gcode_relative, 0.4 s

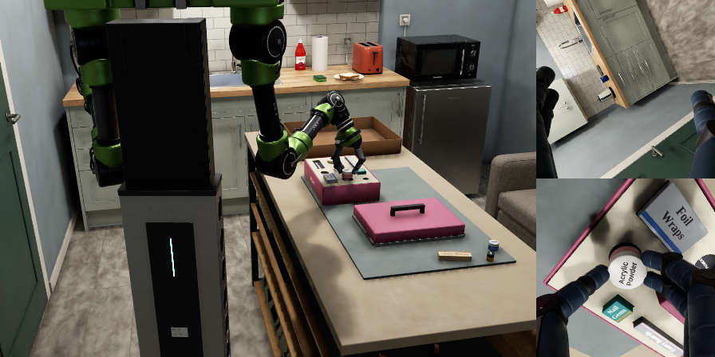R 393 -503 118, 0 0 -100, 46 89 0, 30, tips 0 -24 145, 12 23 147, -12 24 146. L 500 351 307, 89 -10 -45, -36 45 -82, 126, tips 0 75 145, 12 -74 147, -12 -74 147. Base. Camera -1432 -330 827, 92 5 -38, 5 -100 -2

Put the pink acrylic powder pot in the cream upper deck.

T1 G91 G1 X0.1 Y-0.8 Z-15.1 A0.7 B0.0 C0.0 S14.9
